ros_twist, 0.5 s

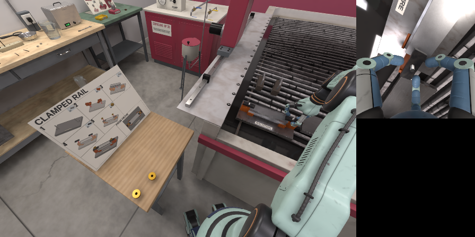R 371 -508 911, 6 6 -100, 75 -66 1, 46, tips 0 -34 134, 25 15 132, -25 16 132. Base. Head -12 52. Camera 47 194 1512, 60 -13 -79, -21 -98 0

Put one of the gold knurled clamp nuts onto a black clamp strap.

twist: {linear: {x: 0.001, y: 0.002, z: 0.036}, angular: {x: 0.00, y: 0.00, z: 0.00}}
gripper: {position: 0.046}
thumb: {thumb_x: 0.000, thumb_y: 0.000, thumb_z: 0.000}
index: {index_x: 0.001, index_y: -0.001, index_z: 0.002}
middle: {middle_x: 0.000, middle_y: -0.002, middle_z: 0.002}
cmd_vel: {linear: {x: 0.000, y: 0.000}, angular: {z: 0.000}}
head: {pan: 0.00, tilt: 0.00}
